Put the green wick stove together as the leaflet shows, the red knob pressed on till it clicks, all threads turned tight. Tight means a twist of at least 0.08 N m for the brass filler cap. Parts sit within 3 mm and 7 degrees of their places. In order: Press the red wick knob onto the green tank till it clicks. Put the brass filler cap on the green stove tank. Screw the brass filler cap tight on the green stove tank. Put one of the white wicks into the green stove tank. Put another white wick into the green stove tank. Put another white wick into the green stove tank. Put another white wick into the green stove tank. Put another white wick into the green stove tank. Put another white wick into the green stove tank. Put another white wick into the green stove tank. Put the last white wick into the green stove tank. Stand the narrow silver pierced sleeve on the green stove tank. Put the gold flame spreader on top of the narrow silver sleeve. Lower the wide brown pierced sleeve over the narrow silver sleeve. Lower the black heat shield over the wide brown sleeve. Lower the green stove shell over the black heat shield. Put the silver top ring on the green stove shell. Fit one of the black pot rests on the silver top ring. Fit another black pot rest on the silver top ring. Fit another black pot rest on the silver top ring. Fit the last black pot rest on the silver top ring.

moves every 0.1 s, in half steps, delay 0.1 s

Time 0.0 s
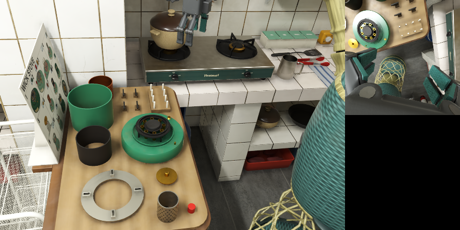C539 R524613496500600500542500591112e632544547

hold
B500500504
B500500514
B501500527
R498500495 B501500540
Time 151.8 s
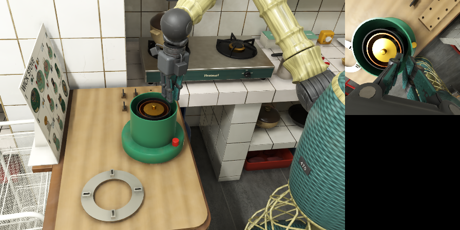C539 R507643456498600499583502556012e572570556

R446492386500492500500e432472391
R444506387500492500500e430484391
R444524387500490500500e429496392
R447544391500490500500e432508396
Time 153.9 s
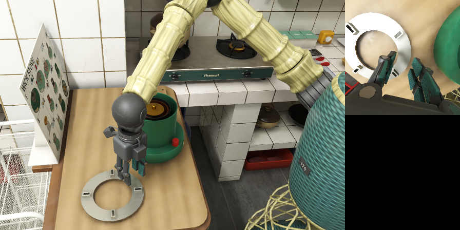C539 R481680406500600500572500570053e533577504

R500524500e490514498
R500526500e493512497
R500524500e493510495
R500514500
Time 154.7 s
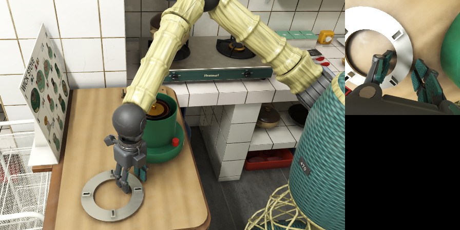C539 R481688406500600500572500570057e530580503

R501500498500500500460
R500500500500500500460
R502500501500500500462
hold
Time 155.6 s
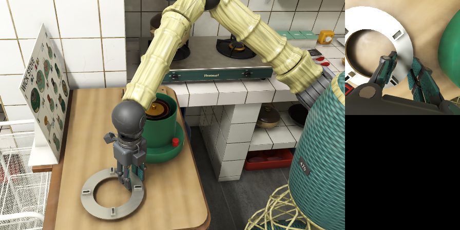C539 R481684406500600500572500570038e531578504

R506398513e533464525
R509384522e541458532
R516382536e547460545
R523388551e551464558
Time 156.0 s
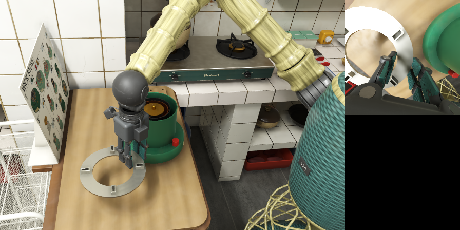C539 R483661410500600500572500570038e538571509

R532402569e556470572
R536416586e560478584
R543436597e563490594
R546456607e563502600
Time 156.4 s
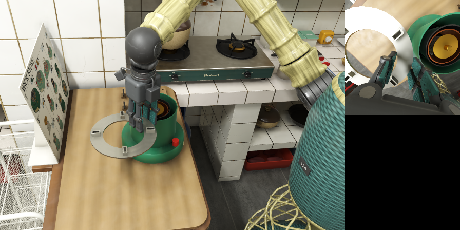C539 R489643423500600499572501570038e550565524

R548474612e563514605
R551490615e565524607
R550508611e561536604
R545520602e556544596
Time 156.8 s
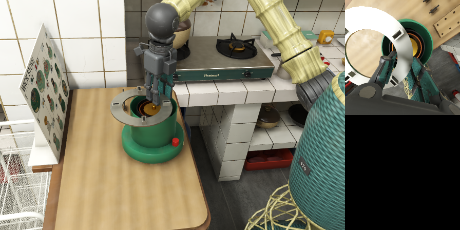C539 R501637449500600499572501570038e565567547

R534530581e541542573
R522536549e521532546
R511528521
R504514506
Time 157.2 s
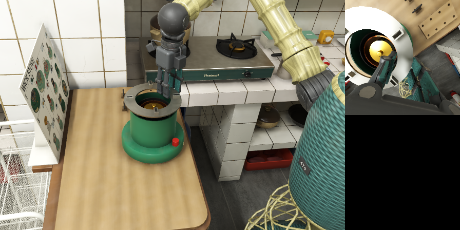C539 R507644464500600499572500570038e574576563

hold
hold
hold
R501502498
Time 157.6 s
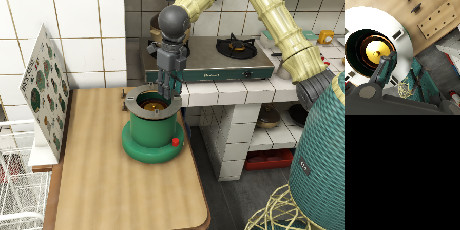C539 R507645465500600500572500570038e574576564

R501506498499502502500
R501508498
R501510498
R501510498
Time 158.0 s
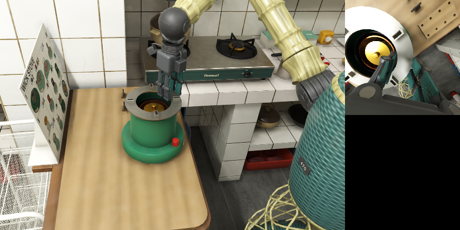C539 R507646465500600500573500569038e574577564

R501510498
R501510498
R502510501
R502506501
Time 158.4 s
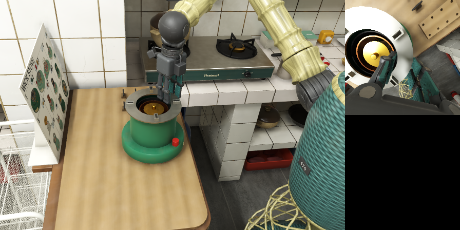C539 R507649464500600500572500569038e573577564

hold
hold
R501502498500500500512
hold
hold
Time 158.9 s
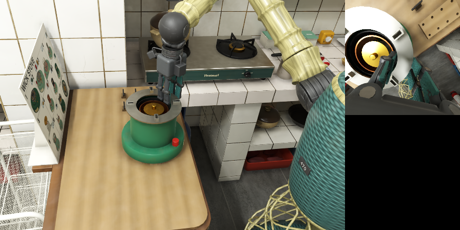C539 R507649465500600500572500569040e573577564

hold
R500490500
R498472499e504498500
R484456509500504500500e506496500
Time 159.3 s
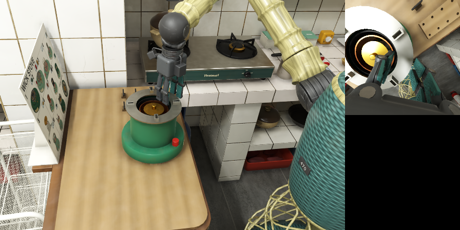C539 R507649465500600500573500569050e573577564

R460450528500510500500e506496500
R433458548500518500500e502498501
R416476560500524500500e494504500
R409498566502528501500e486510497
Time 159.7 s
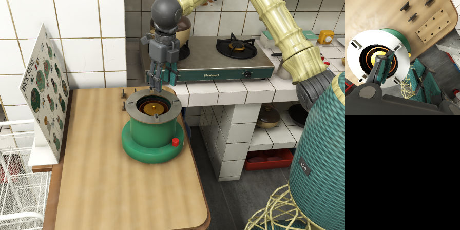C539 R499639470500600499577501563050e575577565

R406518568502532501500e480514497
R412540563502534501500e476518495
R421560558502534501500e472520496
R433582548502532501500e471526498
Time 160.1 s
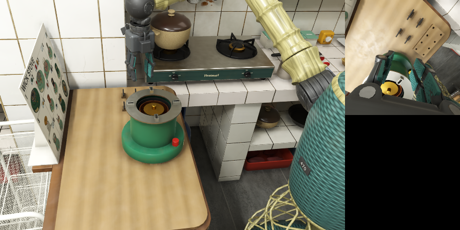C539 R480642485500600500590500544050e570579564

R448598536501530503500e471528498
R465606525501528503500e475530499
R480602514499522502500e477528500
R492586505499514502500e480524501
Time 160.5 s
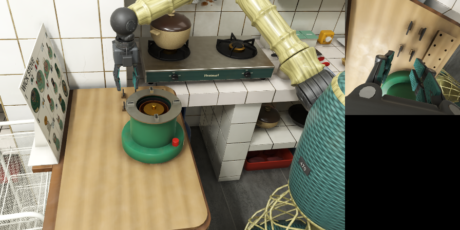C539 R468662494500600500597500523050e564585563

R500564500502508501500e487518501
R501538498
R501516498499502502500
hold
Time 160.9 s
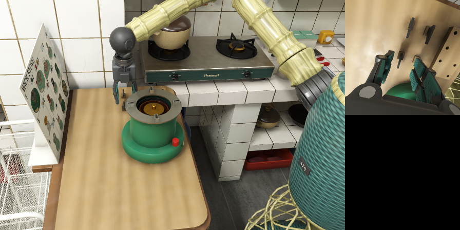C539 R467677495500600500599500516050e561589563

hold
hold
R497508497500500500471
R494516498
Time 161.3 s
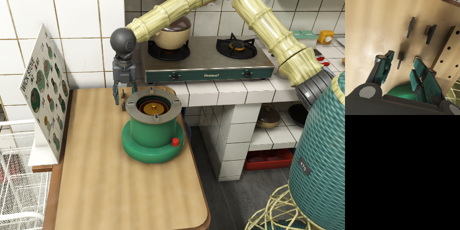C539 R467677495500600500599500515050e561590564

R493522497
R494524498500502500500
R498524499
R501520498
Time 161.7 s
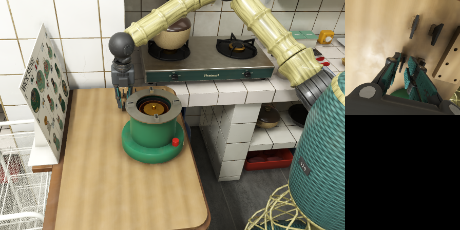C539 R465681494500600500599500514021e559591562

R501510498
hold
hold
R501500498500500500479
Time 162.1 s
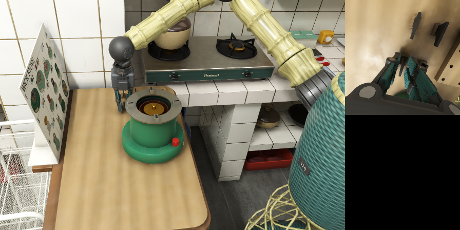C539 R465684494500600500599500514021e558591562

R501500498
hold
hold
R500496500
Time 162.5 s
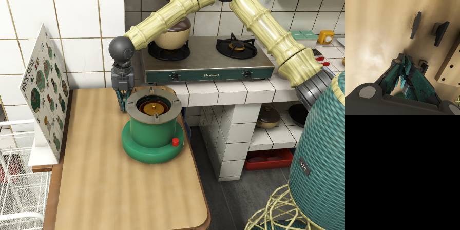C539 R465684494500600500599500514004e558591562

R500480500500498500500e503498503
R501458498500490500500e509494505
R504430495500470500500e513488505
R505410491502446501500e516486504
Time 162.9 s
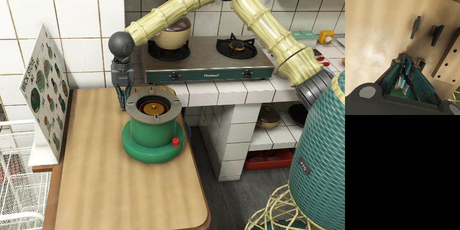C539 R465678494500600500598500520004e559590563

R508398484502424501500e514486503
R514398475500410500500e511488500
R516404468500404500500e506488496
R521416461501404498500e501490492
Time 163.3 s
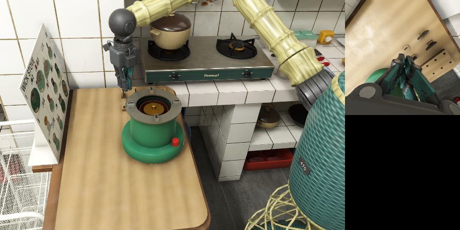C539 R468657490499600500570501571004e562588564

R523426455501404498500e495490490
R527436450500404500500e493492489
R531444445500404500500e492492488
R535452440500402500500e489494485
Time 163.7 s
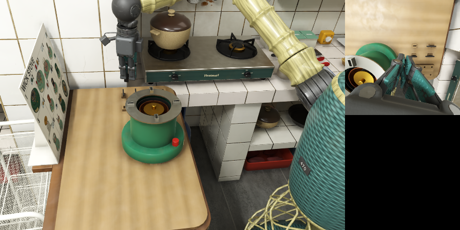C539 R473641481499600500506500600004e562585562

R535460434500402500500e485494482
R539468431500404500500e482496478
R540474427500404500500e479498477
R544480422501404498500e476498474
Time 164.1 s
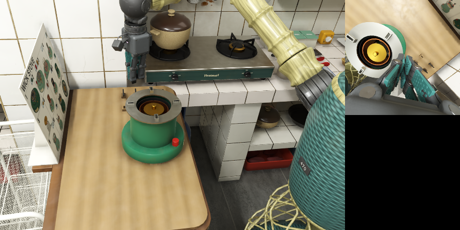C539 R481633466499600500438499578004e559584558

R546488417499404497500e473498471
R551498410498406499500e470498465
R551510408498412499500e467500462
R550520412500424500500e465502461
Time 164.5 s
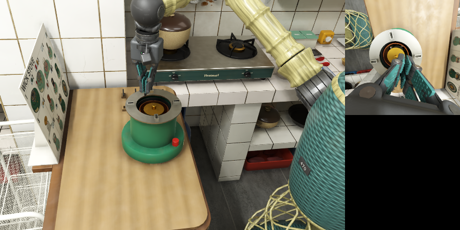C539 R490631450500600500404500527004e554583552

R534530438498448499500
R519534467498472499500
R508522490
hold
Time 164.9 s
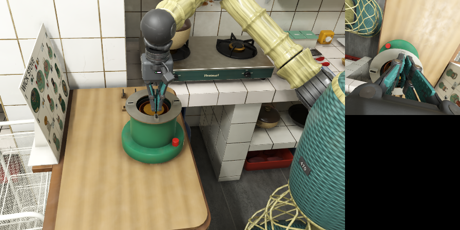C539 R497638436500600500401500485004e548584546

hold
R501500498500500500500
R502504501
R503508499
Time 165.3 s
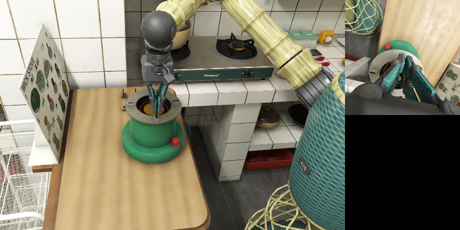C539 R497638436500600500401500485004e548585546

R503510499
R501512498
R500512500
R500510500
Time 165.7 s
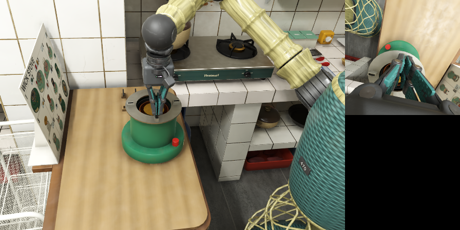C539 R498641436500600500401500485004e547585546

R503510499
R503510499
R500512500
R500510500
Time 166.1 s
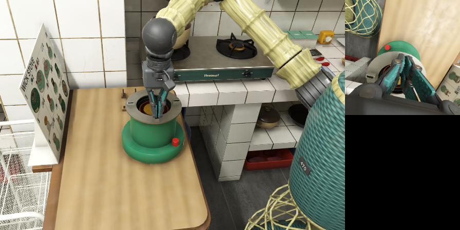C539 R498643436500600500401500485004e547586546

R500506500
hold
hold
R500500500
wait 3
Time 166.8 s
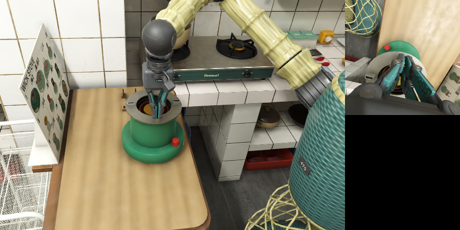C539 R498644436500600500401500485004e547586547

R501500498500500500514
hold
hold
hold
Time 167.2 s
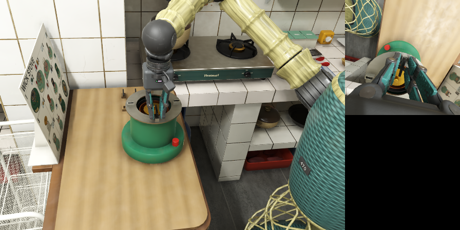C539 R498644436500600500401500485020e547586546

R500494500
R500478500
R497458507
R488442532
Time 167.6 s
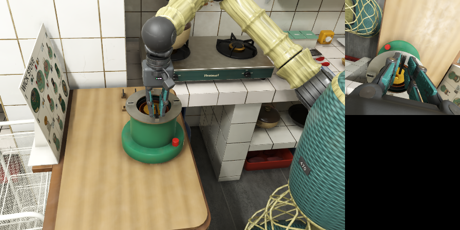C539 R498641437500600500401500485020e547585546

R479438561e526502533
R468452591e529518549
R460474607e530528556
R458498612e531536561
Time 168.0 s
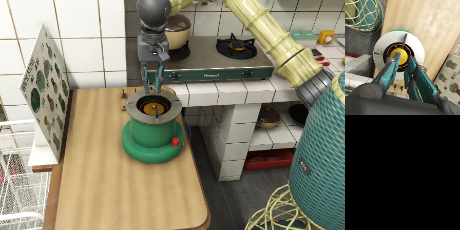C539 R492629452500600499401500485020e553586553

R461520611e530542558
R463542606e527548555
R465560598e522552551
R468578586e519552546
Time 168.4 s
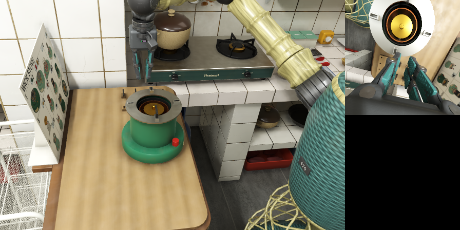C539 R484635475500600499401500485020e560595566

R473592573e515552540
R481604557e511554534
R486610544e510550529
R491614531e505546521
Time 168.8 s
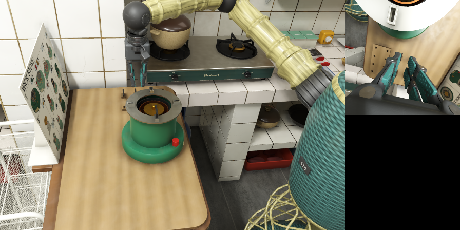C539 R479656491500600499401500485020e563606575

R494608517e501540515
R497594507e497532509
R499572502e496524505
R502552501e497518503
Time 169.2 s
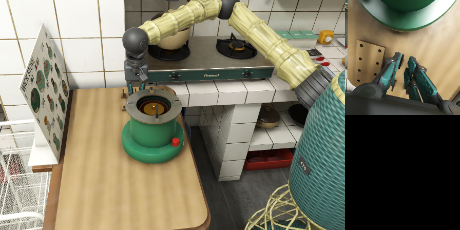C539 R477678494500600500401500485020e563615579

R503534499
R501514498
R501502498
hold
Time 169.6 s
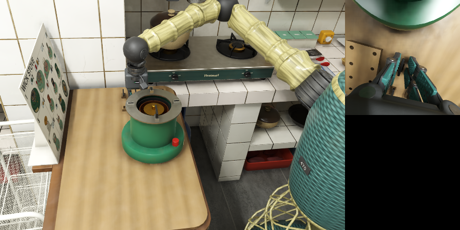C539 R477684494500600500401500485020e563618579

hold
R501500498500500500480
hold
hold
hold
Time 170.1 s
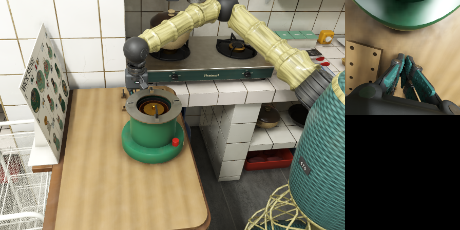C539 R478684494500600500401500485005e563618579

R498492499
R498478499
R499460497502506501500
R500438496501516503500
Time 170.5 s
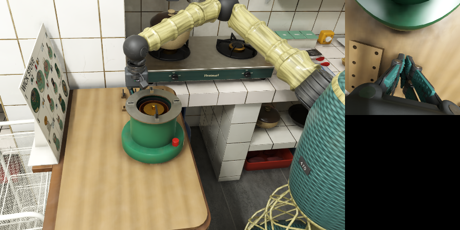C539 R478683495500600500401500485004e563617579

R502418494500528500500e506476496
R508398490500544500500e505468491
R515392482500556500500e505458487
R521390472500564500500e504450482
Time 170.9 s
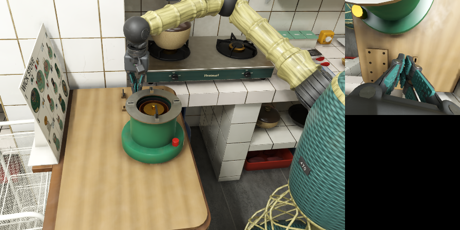C539 R478663493499600500401499512004e564612578

R529394462501568498500e503446480
R539404453501572498500e503444475
R548416441501574498500e505442474
R558432430501574498500e504442472
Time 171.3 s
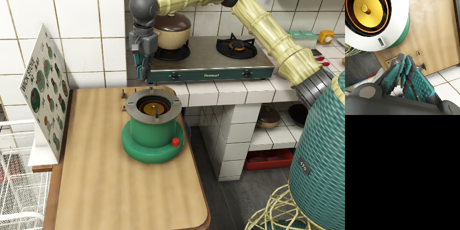C539 R486641484499600500420500560004e566600574

R566448420500572500500e503444469
R568470414498568499500e503446469
R570488415499562497500e500450466
R564506419499550497500e497460469
